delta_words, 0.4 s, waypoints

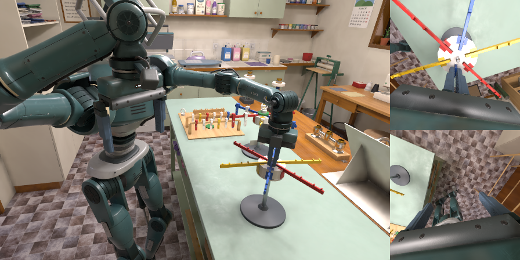R -113 221 427, -1 100 0, -69 0 -73, 110. L 265 428 658, 0 100 0, 92 0 -39, 5. Base. Camera 1511, 1 44 90, 100 -3 0

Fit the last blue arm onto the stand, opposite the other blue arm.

R right 0 L down 11 near 2 tipaway 0 close 5 B500500500
